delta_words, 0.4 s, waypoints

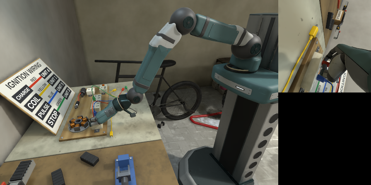R -240 459 597, -76 51 41, -49 -3 -87, 2, tips 14 35 106, 18 59 109, 6 45 63. Base. Camera 1327, -2 47 88, 100 5 0

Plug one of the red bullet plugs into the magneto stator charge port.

R right 11 up 10 near 5 ccw 1 open 10t500492500i498511499m500500503 B500500500
